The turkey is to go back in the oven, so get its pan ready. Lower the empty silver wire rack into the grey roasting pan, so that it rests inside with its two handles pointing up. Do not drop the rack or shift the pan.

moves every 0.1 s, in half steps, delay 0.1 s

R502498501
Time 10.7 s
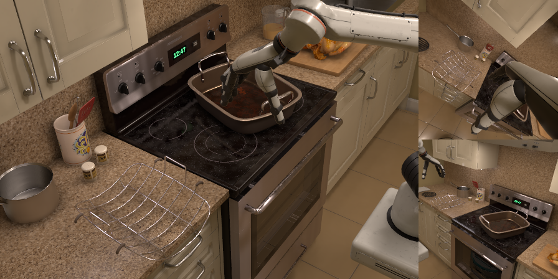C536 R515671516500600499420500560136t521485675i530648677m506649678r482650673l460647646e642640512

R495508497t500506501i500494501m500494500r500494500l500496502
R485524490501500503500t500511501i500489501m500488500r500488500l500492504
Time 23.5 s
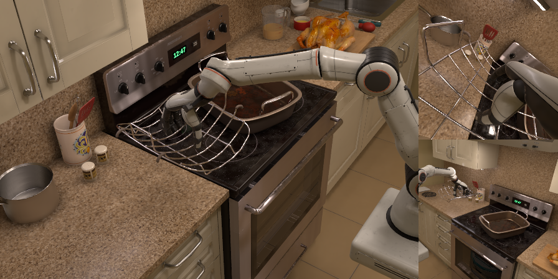C536 R467728570497600499424499565089t521509677i530619678m505619678r482618672l461617655e596651524

R564488593501508498500
R559492593
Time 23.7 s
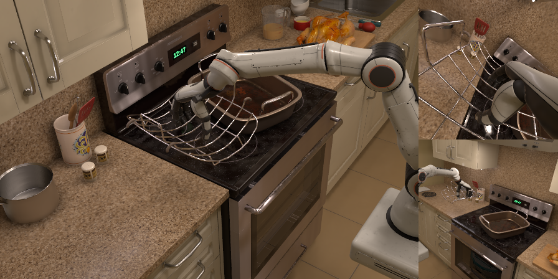C536 R474727580498600499426499568089t521509677i530619678m505619678r482618672l461617655e599650526

R555492596500506500500
R556494599501506498500
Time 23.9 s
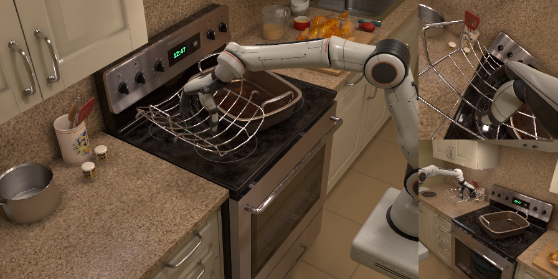C536 R481727594498600499428499569089t521509677i530620678m505619678r482618672l461617655e601649529

R554494595503506499500
R550494598503506499500
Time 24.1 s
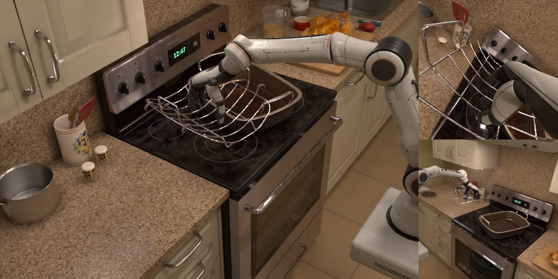C536 R486727605498600499429499571089t521509677i530619678m505619678r482618672l461617655e603649532

R548494602502506501500
R546494598500506500500
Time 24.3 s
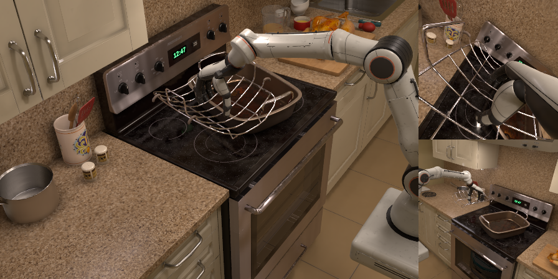C536 R490727613498600499430499572089t521509677i530619678m505619678r482618672l461617655e603650535

R547494601500506500500
R542492601502506501500
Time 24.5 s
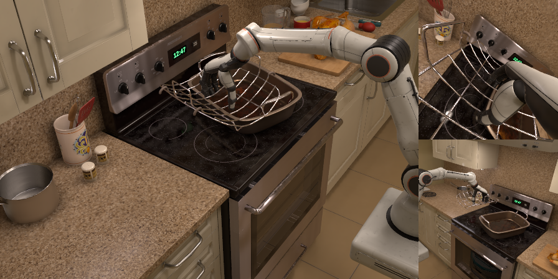C536 R494727624498600499432500573089t521509677i530619678m505619678r482618672l461617655e602652540

R542494601503508499500
R542494601t501525498i499487499m501493499r501496500l499499500
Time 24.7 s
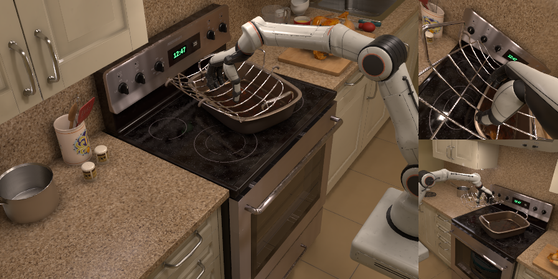C536 R499727636499600499434500575089t521509677i530619678m505619678r482618672l461617655e602655545

R540494600502506501500
R540494600504506502500
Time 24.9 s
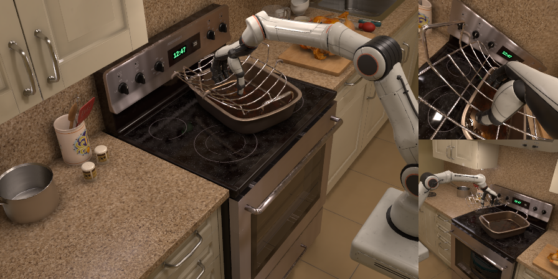C536 R504727650499600499436500577089t521509677i530620678m506619678r483618673l460617655e601658551

R539494599502506501500
R539494602502506501500
